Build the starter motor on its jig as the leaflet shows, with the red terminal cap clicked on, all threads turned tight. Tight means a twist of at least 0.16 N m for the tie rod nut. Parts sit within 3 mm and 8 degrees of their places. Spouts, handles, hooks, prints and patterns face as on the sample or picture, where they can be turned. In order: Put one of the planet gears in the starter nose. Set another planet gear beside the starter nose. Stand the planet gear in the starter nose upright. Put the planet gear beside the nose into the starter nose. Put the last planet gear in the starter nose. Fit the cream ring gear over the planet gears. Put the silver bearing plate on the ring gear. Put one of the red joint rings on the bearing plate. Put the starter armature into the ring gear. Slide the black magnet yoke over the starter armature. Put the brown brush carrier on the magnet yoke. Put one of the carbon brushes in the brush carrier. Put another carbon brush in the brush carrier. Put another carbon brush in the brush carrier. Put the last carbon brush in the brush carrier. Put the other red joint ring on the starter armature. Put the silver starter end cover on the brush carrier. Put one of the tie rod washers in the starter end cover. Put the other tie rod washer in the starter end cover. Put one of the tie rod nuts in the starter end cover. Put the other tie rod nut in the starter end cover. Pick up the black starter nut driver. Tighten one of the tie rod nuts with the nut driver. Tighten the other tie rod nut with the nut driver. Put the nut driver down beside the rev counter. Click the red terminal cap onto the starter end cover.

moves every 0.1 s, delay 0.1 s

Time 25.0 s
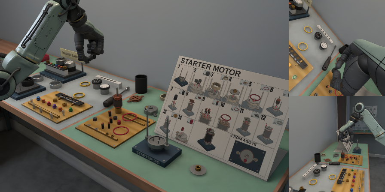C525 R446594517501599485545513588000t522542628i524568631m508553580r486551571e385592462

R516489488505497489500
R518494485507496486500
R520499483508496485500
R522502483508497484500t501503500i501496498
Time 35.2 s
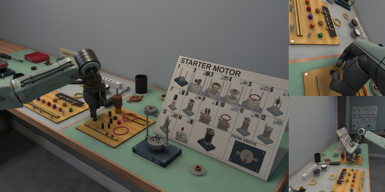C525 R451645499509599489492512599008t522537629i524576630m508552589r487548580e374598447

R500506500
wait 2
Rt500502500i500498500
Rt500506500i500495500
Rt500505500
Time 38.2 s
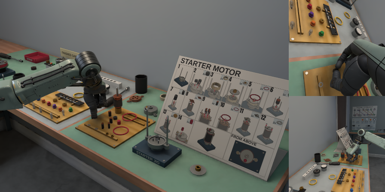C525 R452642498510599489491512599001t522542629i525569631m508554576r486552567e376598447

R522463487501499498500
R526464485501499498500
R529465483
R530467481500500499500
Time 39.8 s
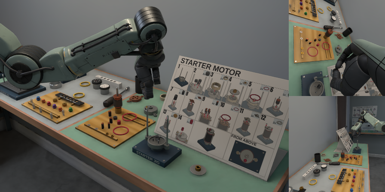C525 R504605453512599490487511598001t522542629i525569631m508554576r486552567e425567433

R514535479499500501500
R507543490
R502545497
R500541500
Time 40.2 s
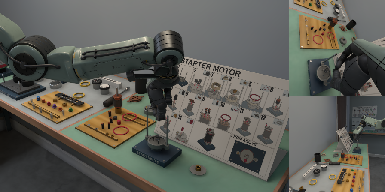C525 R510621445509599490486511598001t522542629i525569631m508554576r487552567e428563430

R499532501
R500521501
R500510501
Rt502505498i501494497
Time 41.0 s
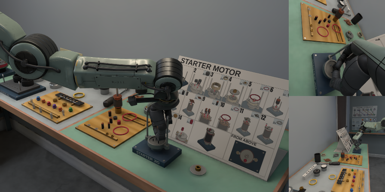C525 R510633445509599490486511598001t524541629i525568631m508554576r486552567e429562430

R498510499
R498511500499499499500
R498507500
hold
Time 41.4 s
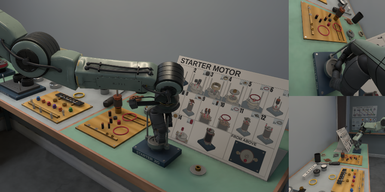C525 R510636445508599489486512598002t524540630i525568630m508554576r487552567e431560430

Rt500507496i500496498
hold
hold
R498499499i500497500
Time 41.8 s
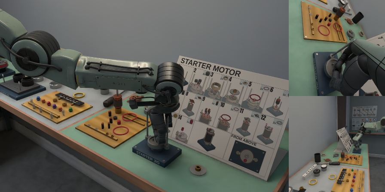C525 R510636445508599490486511598002t524540630i525567629m508554576r487552567e431560430

R498494499
R498495500
R498496500
hold
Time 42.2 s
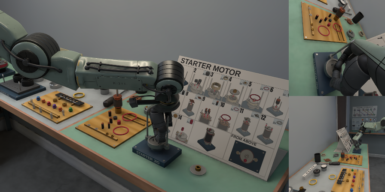C525 R510635445508599489486512598001t524542629i524569631m508554576r486552567e430561430

hold
R498497500500502498500
R498496500500504498500
R498496500501505498500
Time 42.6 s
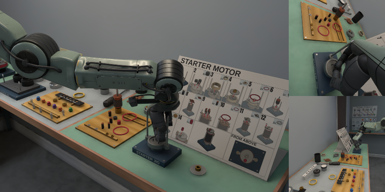C525 R510634445508599488488513598001t523542629i524569631m508554576r486552567e429562430

R499496500501506499500
R500496500500507499500
R500495500500507499500
R499491501i501494497
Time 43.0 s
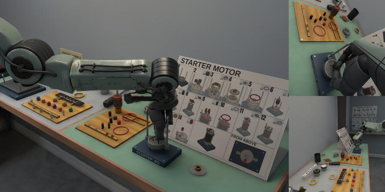C525 R510632445508599488499512599001t523542629i524569631m508554576r487552567e425567430

R499488500
R499492500
hold
hold
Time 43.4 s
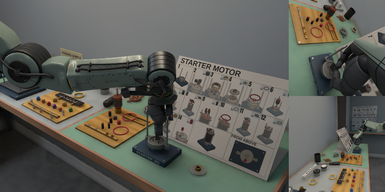C525 R509629445508599488501512599001t523542629i524569631m508554576r486552567e424568430

R499492502500501500500
R496481503500502500500
R492469504500503500500
R489461506500505501500
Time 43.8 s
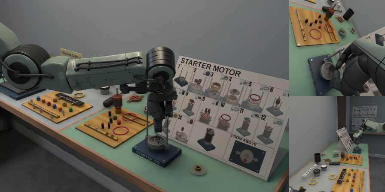C525 R508623445508599488503512599001t523542629i524569631m508554576r486552567e422570430

R487456508500506501500
R485456510500507501500
R477467514500510501500
R471483517501512501500
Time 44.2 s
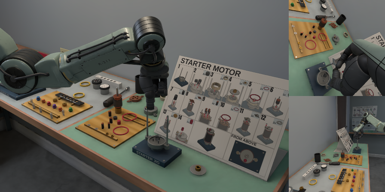C525 R502604449507599487513512598001t523542629i524569631m508554576r487552567e417575433

R472509515501511502500
R477533512500510502500
R483547510500508501500
R488549507500505500500
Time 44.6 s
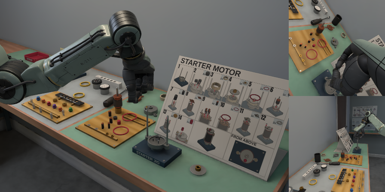C525 R491609455504599487528512595001t523542629i524569631m508554576r487552567e408583435

R491549505500504500500
R493549503500503500500t500505498
R496547502
R498543501
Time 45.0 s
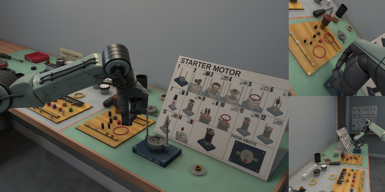C525 R487633457502599486534512593001t523542629i524569631m508554576r487552567e396590437

R500532500
R500521500
R500510500
hold
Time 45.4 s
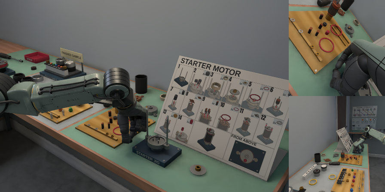C525 R487645457502599486534512593001t523541629i524569631m508554576r486552567e394591437

hold
hold
R500500500
R500501500
R500504500
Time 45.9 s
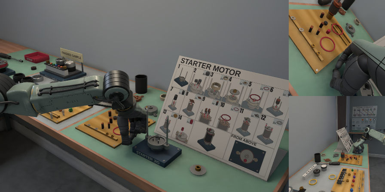C525 R487646457502599486534512593001t523541629i524569631m508554576r487552567e394591437

R500506500
R500506500
R500505500
hold
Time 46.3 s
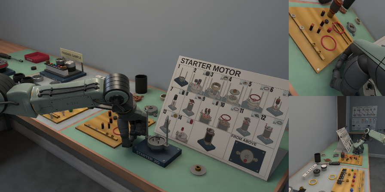C525 R487649457502599486534512593001t523541629i524569631m508554576r486552567e394591437

hold
Rt500504498i501496498
Rt500501499i500499499
Rt500499500i500501500
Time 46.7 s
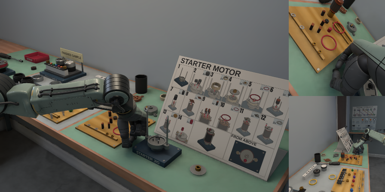C525 R487649457502599486534512593002t523541629i524568630m508554576r486552567e394591437

hold
Rt500499500i500502500
Rt500498500
Rt500497500i499504500m500499505r500498505
Rt500499500m500499507r500498506
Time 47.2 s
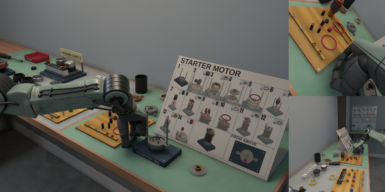C525 R487649457502599486534512593004t523540629i524570630m508554576r486552567e394591437

Rm500500507r500499506
Rm500500507r500499507
Rm500499506r500499506
Rr500499505
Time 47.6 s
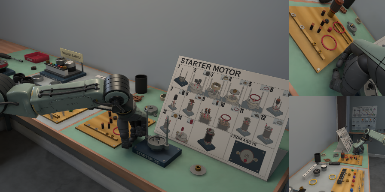C525 R487649457502599486534512593006t523539629i524574631m508553584r487550575e394591437

hold
Rm500500502
hold
R500498500
R500493500
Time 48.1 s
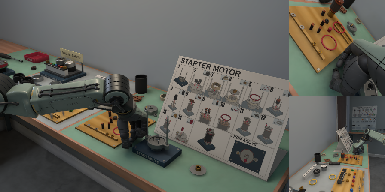C525 R487649457502599486534512593005t523539629i524574631m508552590r487549580e394591437

R500485500
R499473500
R500462500
R501455500
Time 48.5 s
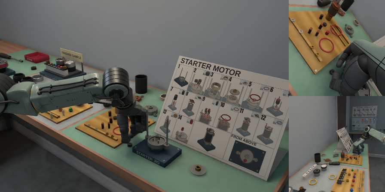C525 R487642457503599486534512593005t523539629i524574631m508552590r487549580e394591437

R502451499
R505450498501499501500
R509450498501498501500
R513450496500498501500
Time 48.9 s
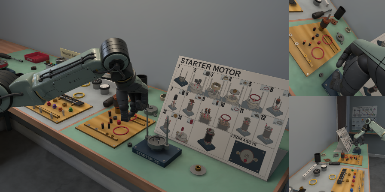C525 R488618457503599487533511594005t523539629i524574631m508552590r487549580e402587436

R516453495501497501500
R524463493501495501500
R530478490501494501500
R529507491502495501500
